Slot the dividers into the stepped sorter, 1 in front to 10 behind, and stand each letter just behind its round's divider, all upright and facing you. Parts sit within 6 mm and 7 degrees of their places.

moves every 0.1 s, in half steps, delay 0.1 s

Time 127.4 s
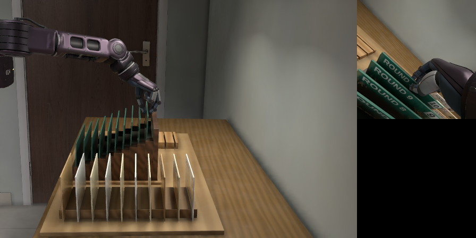C515 R477576569504600499599496513006t512529605i520549606m505548606r492536547l482535543e394524533

R498484504m500501500
R498468502t500501500
R498456502r500500501l500500501
R498456502r500500502l501500503
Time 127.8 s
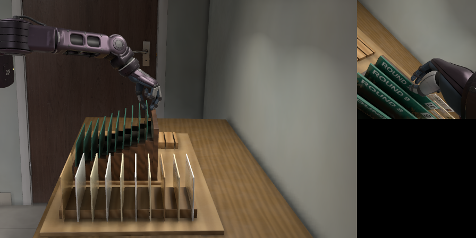C515 R477572569505600499599496513008t512529605i520550606m505550606r492535548l482534544e394522533

R498468502r500499505
R498482502r500499503l500500503
Rl500500502
Rr500500502
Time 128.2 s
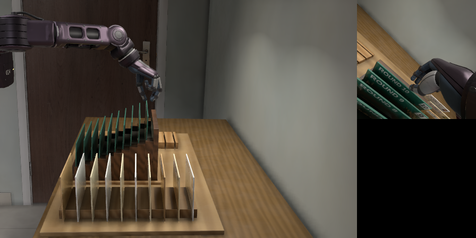C515 R477566569505600499599496513007t512529605i520550606m505550606r492534552l482534547e393520533

Rl500500501
Rl500500501
Rr500500502 B500499500
B500493500
Rl501499501 B500484500
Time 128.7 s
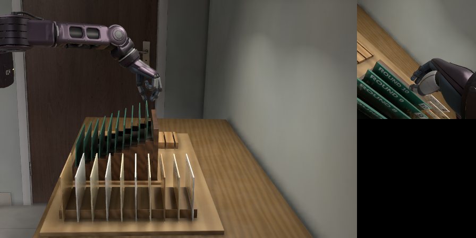C515 R477566569505600498599496513007t512529605i520550606m505550606r492534554l482534549e394520533

B500474500
B499466500
B499459500
B499453500
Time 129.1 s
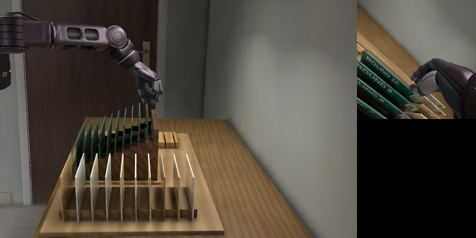C515 R478566559504600498599496513007t512529605i520550606m505550606r492534555l483533550e394520523

B499447500
B499444500
B499441500
B499441500
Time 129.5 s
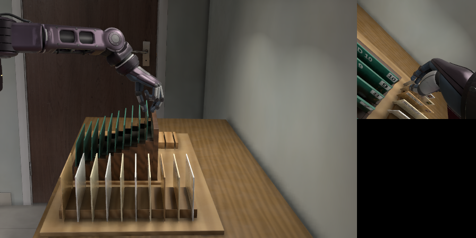C515 R480566533505600499599496513007t512529605i520550606m505550606r492534555l483533550e396520501

B499442500
B499445499
B499449499
B499454500
